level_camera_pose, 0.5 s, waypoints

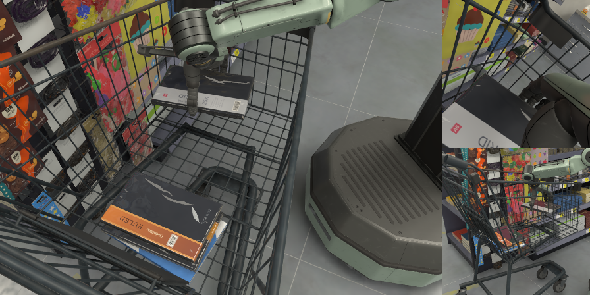R -48 596 666, -3 100 1, 23 0 97, 115, tips 20 -20 144, 28 132 145, 5 133 145, -16 132 143. Camera 1227, 0 78 63, 100 0 0
R488649417497600501523500597115t500500500i500500500m500500500r500500500

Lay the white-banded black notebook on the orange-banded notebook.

R486642407497600499485500599115t498509502i500490503m500498501r501494502
